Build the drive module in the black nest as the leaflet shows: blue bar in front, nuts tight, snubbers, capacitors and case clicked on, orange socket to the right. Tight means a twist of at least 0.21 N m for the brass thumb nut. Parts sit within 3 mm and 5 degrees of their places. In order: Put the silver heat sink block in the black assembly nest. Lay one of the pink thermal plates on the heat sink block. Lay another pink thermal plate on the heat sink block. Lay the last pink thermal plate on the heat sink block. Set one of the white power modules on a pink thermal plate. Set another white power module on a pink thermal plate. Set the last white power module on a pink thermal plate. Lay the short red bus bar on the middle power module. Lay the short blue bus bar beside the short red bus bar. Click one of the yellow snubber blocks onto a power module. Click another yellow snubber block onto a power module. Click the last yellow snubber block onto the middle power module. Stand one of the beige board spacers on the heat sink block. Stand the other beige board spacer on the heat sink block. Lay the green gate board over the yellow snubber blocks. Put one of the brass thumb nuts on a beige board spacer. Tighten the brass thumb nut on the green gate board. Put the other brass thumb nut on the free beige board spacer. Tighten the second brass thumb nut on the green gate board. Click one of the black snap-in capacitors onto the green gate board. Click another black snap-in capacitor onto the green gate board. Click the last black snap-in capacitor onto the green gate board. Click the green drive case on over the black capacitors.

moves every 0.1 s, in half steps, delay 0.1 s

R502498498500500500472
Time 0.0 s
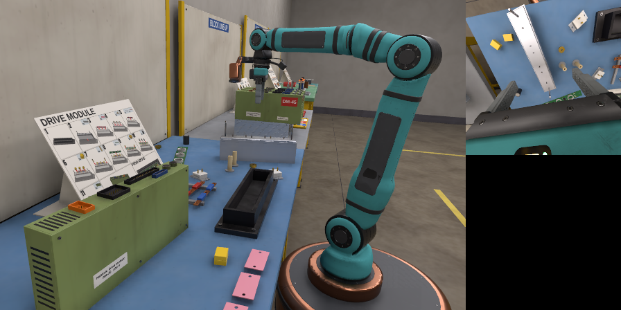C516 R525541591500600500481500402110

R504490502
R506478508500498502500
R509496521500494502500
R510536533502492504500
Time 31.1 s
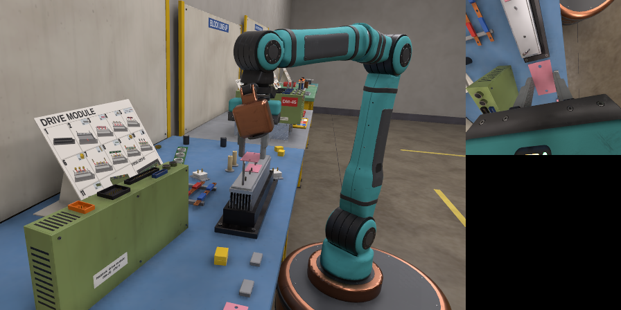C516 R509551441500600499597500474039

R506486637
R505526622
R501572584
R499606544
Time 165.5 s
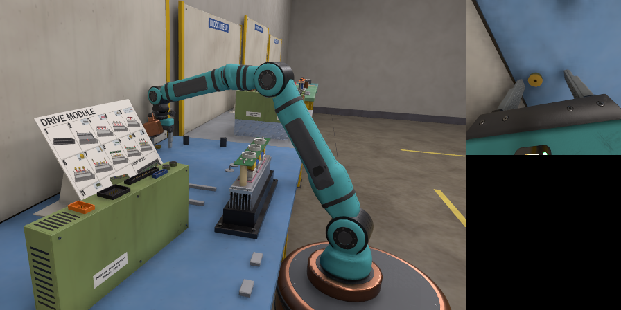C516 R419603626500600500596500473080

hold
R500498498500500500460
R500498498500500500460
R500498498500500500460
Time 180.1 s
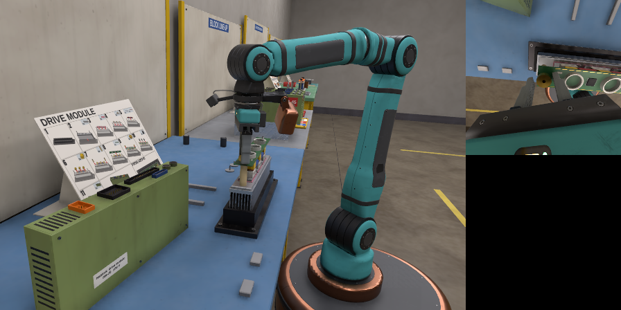C516 R505560449499600500476500597037

hold
hold
hold
hold
R502498502500546500484
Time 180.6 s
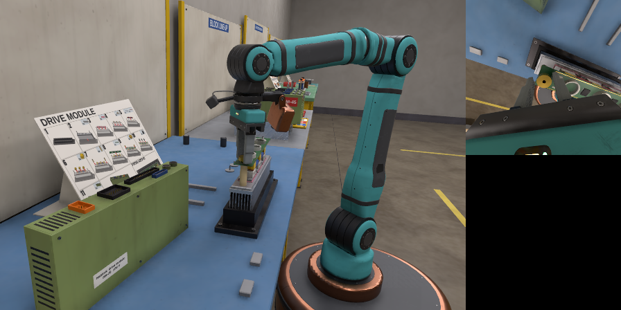C516 R505560449499600500466500594037

R502498502500592500500
R502498500500632500500
R502498500500646500500
R502498500498650500493
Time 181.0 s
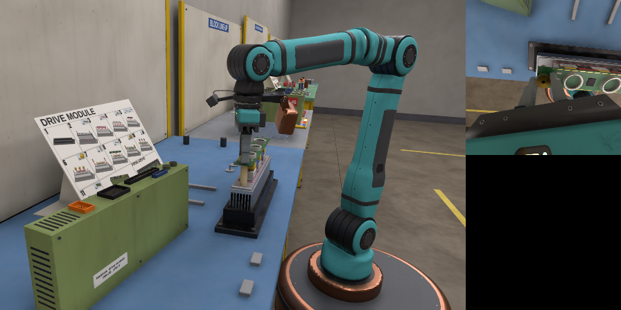C516 R505560450499600500513500599027

R502498500498650500504
R502498500498650500500
R502498500498648500500
R502498498498648502500
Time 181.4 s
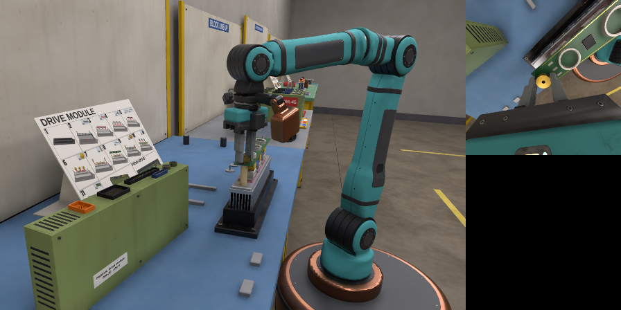C516 R505560450500600501583500556027

R502498498498648502500
R500498498498650502500
R500498498498650502500
R500498498498650502500
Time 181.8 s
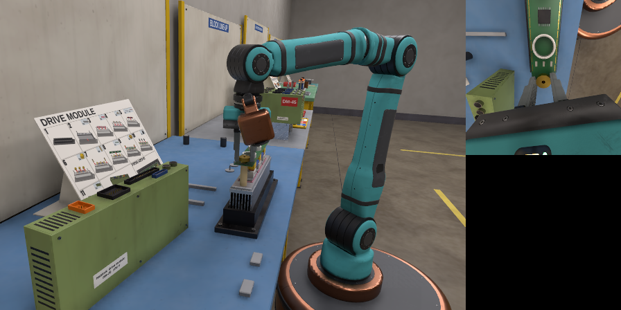C516 R506560450500600501597500477027

R500498498498648502500
R500498498500648502500
R500498498500648502500
R498498500500650502500
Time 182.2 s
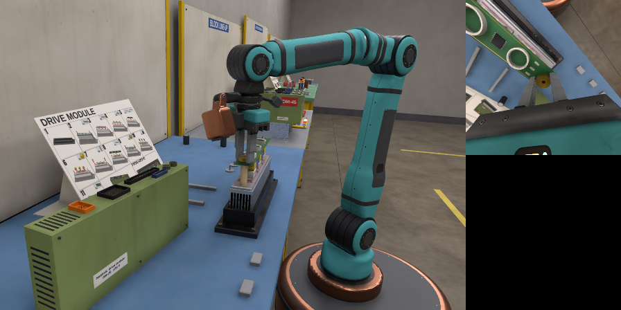C516 R506560450501600500549500413027

R498498500500650502500
R498498500500650502500
R500498500500648502500
R500498500500648502500
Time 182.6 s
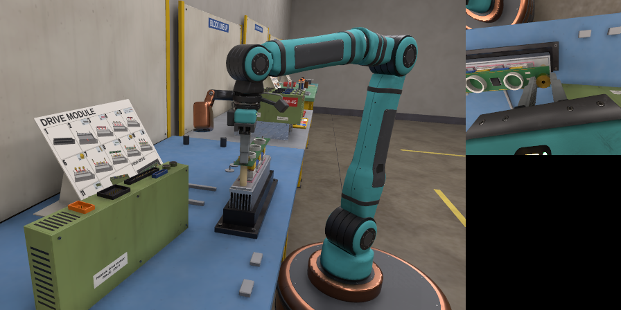C516 R506560449501600500468500405027

R500498500502648502500
R500498500500650502500
R500498502500650502500
R500498502500650502500
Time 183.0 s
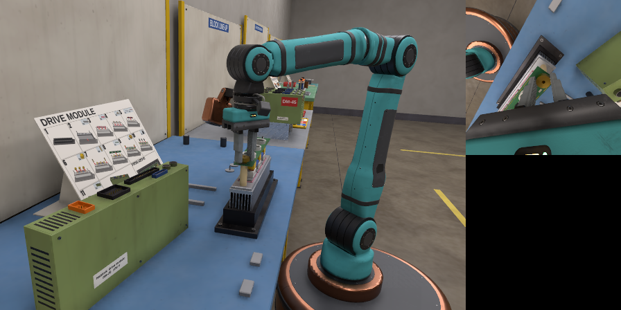C516 R506560449500600500408500460027

R500498502500648500500
R500498502500648500500
R502498502500642500500
R502498502500604500500
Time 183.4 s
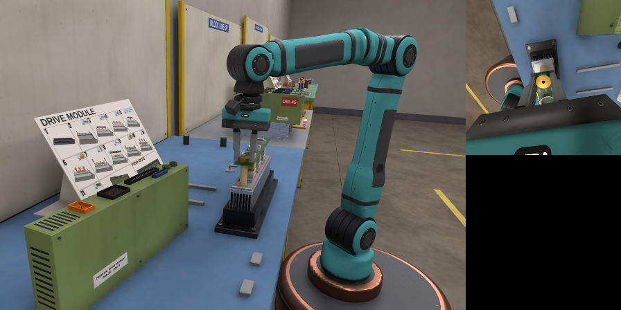C516 R505560449500600500409500541027

hold
hold
hold
hold
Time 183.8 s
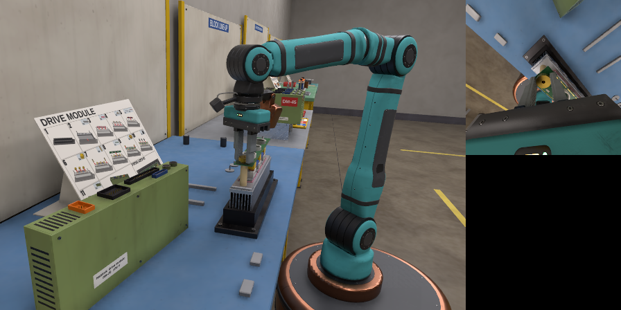C516 R505560449500600500428500569027

hold
R502498502500454500514
R502498502500408500510
R502498502500368500500
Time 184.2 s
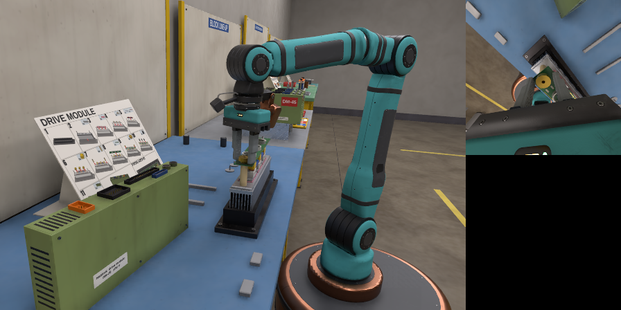C516 R505560449500600500417500555037

R502498500500356502500
R502498500500352502500
R502498500500352502500
R502498500502352500500
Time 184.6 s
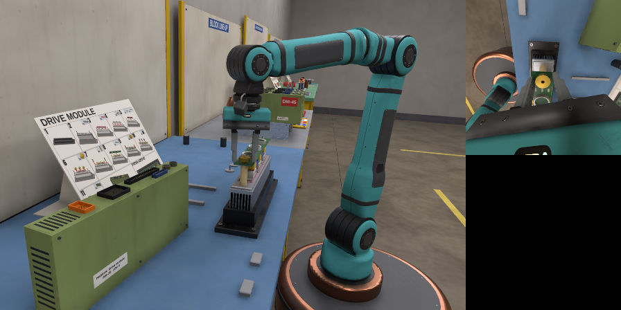C516 R505560449500600500403500477037

R502498502502352500500
R502498502500350500500
R504498502500350500500
R504496502500350500500
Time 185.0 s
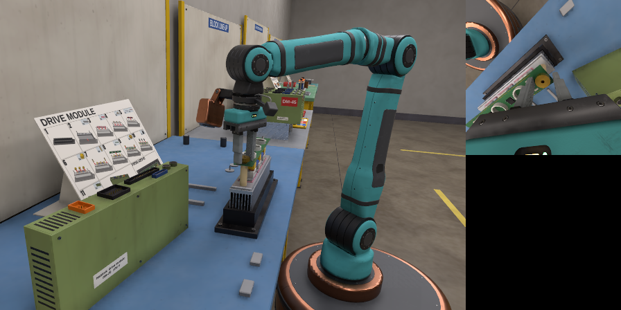C516 R505560449500600501451501413037

R502498500500352502500
R502498500500352500500
R502498500500352500500
R502498502500352500500
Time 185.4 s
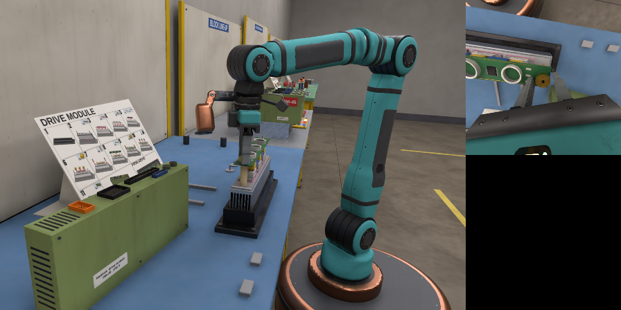C516 R505560449500600501522501402037

R502496502500352500500
R502498502500352500500
R502498502500350500500
R502498500500350498500
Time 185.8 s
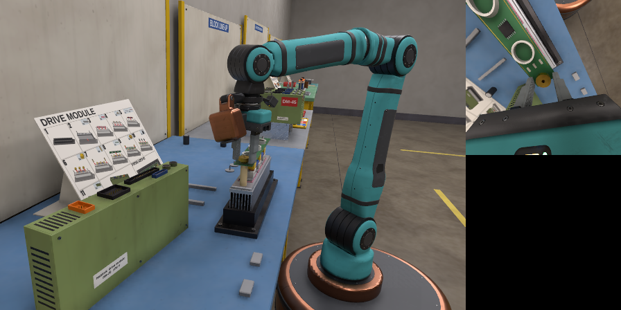C516 R505560449499600501591501459037

R502498502500350498500
R502498500500352498500
R502498502500352500500
R502498500500352500500
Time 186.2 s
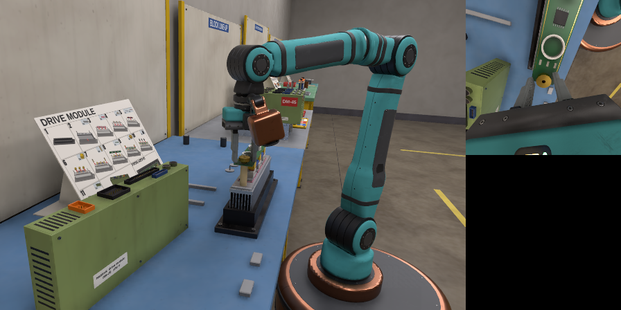C516 R505560449500600500591500540037

R502496500500352500500
R502498500502352500500
R502498500502352500500
R502498502502350500500
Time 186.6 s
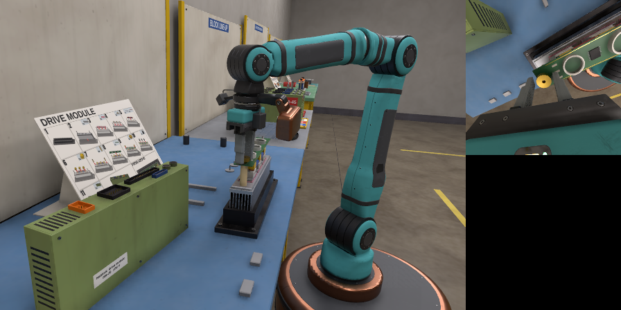C516 R505560449499600500532500595037

R502498502502358500500
R502498502502398500500
R502498500500442500500
hold
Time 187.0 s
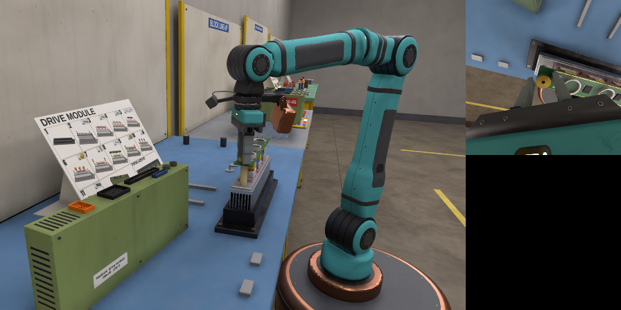C516 R505560449499600500469500595037

hold
hold
hold
R502498502500548500484
R502498502500594500500
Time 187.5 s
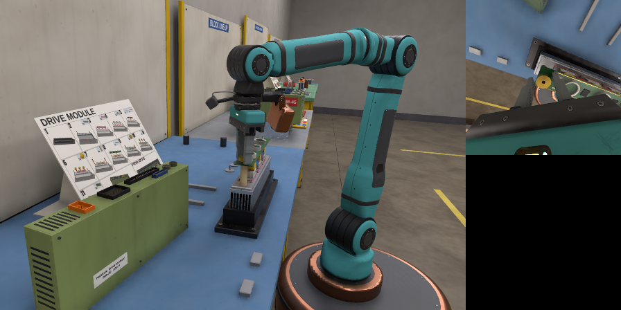C516 R505560449500600500467500594033

R502498500500634500500
R504498500500646500500
R504498500500648500493
R502498500500648500504
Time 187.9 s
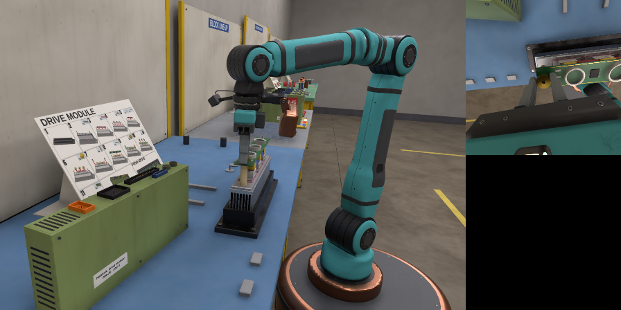C516 R505560450500600500535500594027

R502498500498648500500
R502498500498648500500
R502498498498650502500
R502498498498650502500
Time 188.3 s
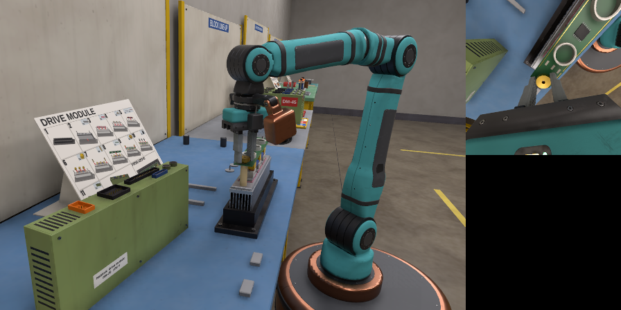C516 R505560450500600501592500538027

R502498498498650502500
R500498498498648502500
R500498498498648502500
R500498498500648502500
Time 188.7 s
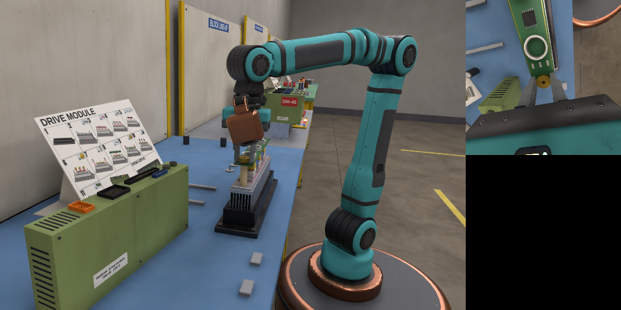C516 R506560450500600501590500457027

R500498498500650502500
R500498498500650502500
R498498498500650502500
R498498500500648502500
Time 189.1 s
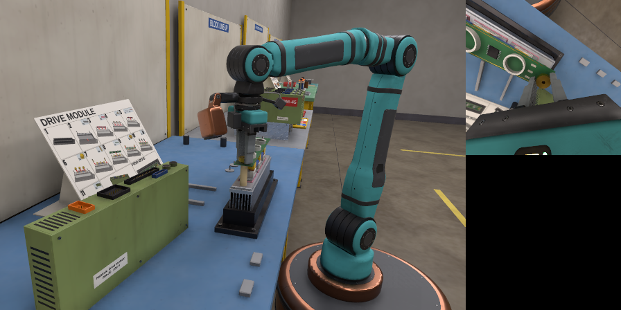C516 R506560450501600500529500404027

R498498500500648502500
R500498500500648502500
R500498500502650502500
R500498500502650502500
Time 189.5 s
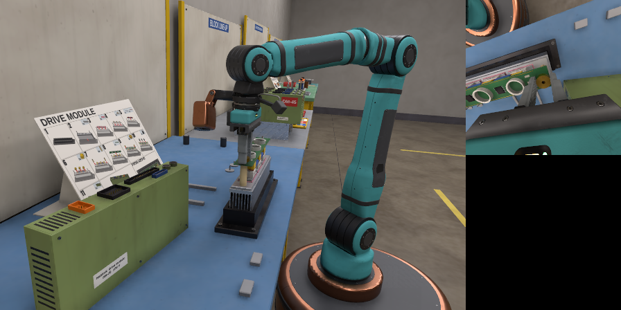C516 R506560449501600500449500414027

R500498502500650502500
R500498502500648502500
R500498502500648502500
R500498502500648500500
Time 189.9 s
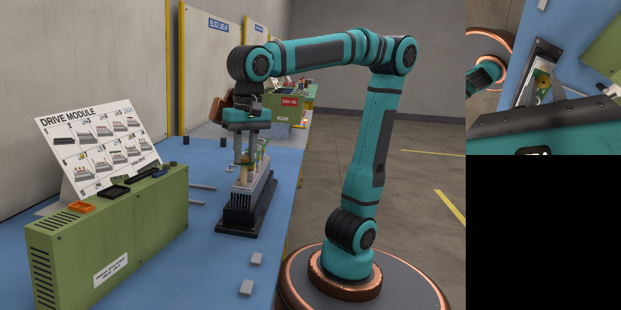C516 R506560449500600500402500480027

R500498502500650500500
R502498502500642500500
R502498502500604500500
hold
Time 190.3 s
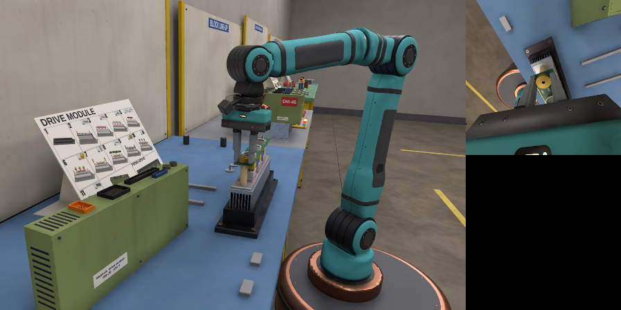C516 R505560449500600500418500558027

hold
hold
hold
hold
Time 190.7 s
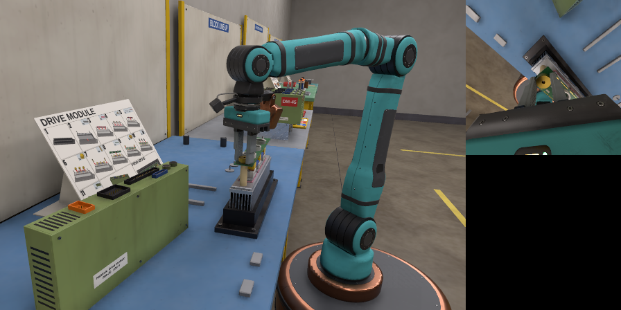C516 R505560449500600500428500570027

R502498502500454500515
R502498502500408500510
R502498502500368500500
R502498500500356500500
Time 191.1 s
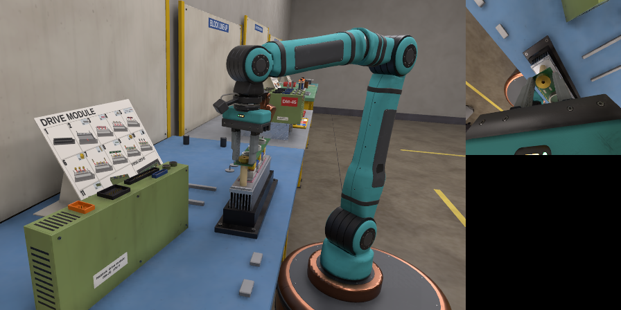C516 R505560449500600500408500539037

R502498500500352502500
R502498500500352502500
R504498502500350502500
R504498502502350500500
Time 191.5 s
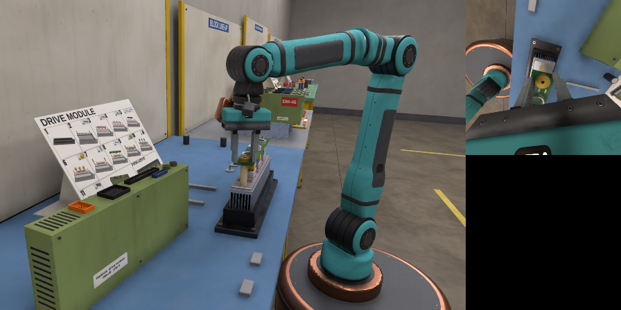C516 R505560449500600500409500458037

R502498502502350500500
R502498500500352500500
R502498500500352500500
R502496500500352500500
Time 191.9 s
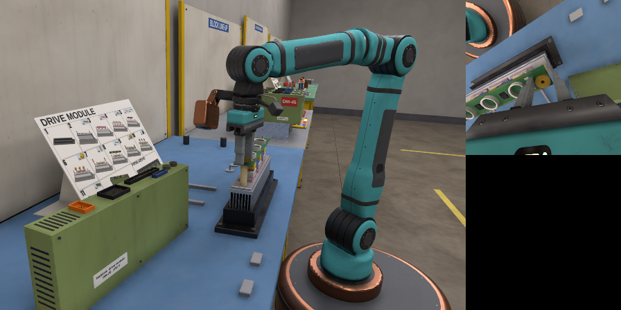C516 R505560449500600501470501405037

R502496502500352502500
R502496502500352500500
R502498502498352500500
R502498502500350500500
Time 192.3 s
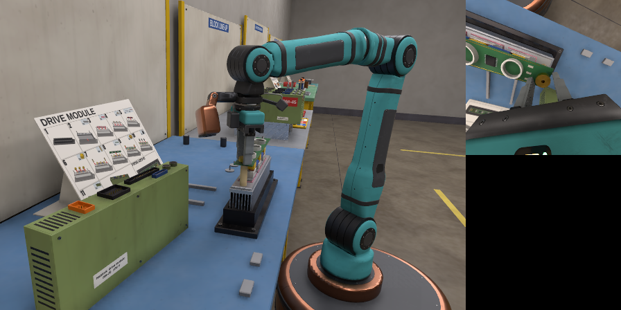C516 R505560449500600501541501409037

R502498502500350500500
R502498502500350500500
R502498500500352498500
R502498500500352498500
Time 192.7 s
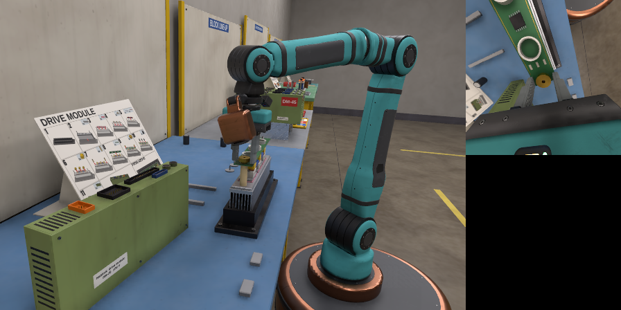C516 R505560449499600500598501479037

R502498500500352500500
R502498500500352500500
R502498502500350500500
R502498502502350500500
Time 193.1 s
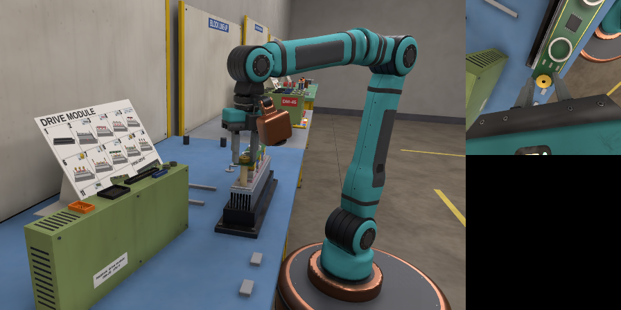C516 R505560449499600500581501558037

R502498502502350500500
R502498500502352500500
R502498500502352500500
R502498500502360500500
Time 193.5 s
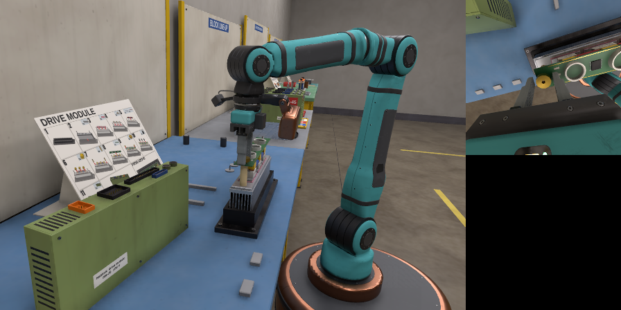C516 R505560449499600500512500599037

R502496500500398500500
R502496500500442500500
hold
R502498502
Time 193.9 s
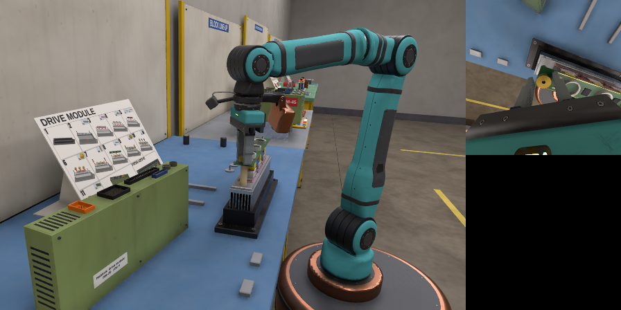C516 R505560449499600500467500594037

hold
hold
R504498500500546500484
R504498500500592500500
R502498500500632500500
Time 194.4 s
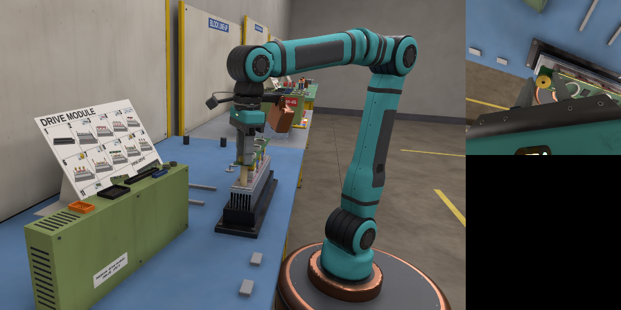C516 R505560449499600500476500597027

R502498500500646500500
R502498500500650500500
R502498500498650500493
R502498500498650500504
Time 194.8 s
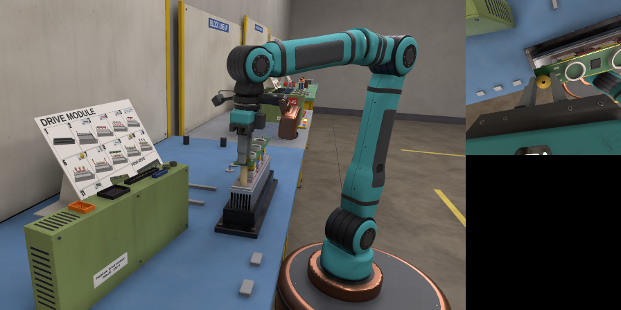C516 R505560450500600501553500585027

R502498500498650500500
R502498498498650502500
R502498498498648502500
R502498498498648502500
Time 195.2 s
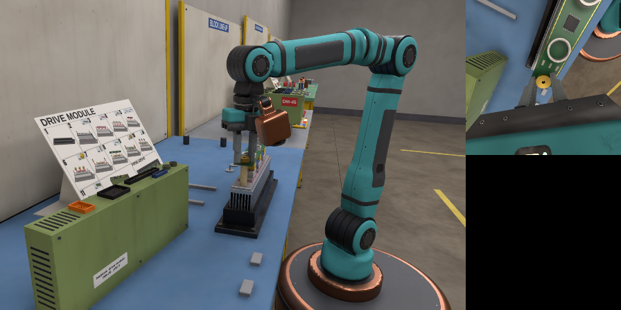C516 R505560450500600501598500518027

R500498498498648502500
R500498498498650502500
R500498498500650502500
R500498498500650502500
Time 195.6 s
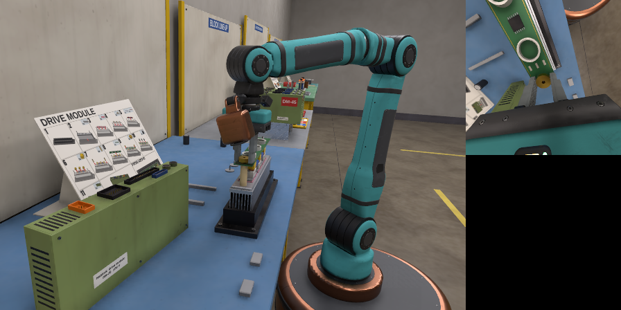C516 R506560450501600500580500439027

R500498498500648502500
R500498500500648502500
R500498500500648502500
R500498500500650502500
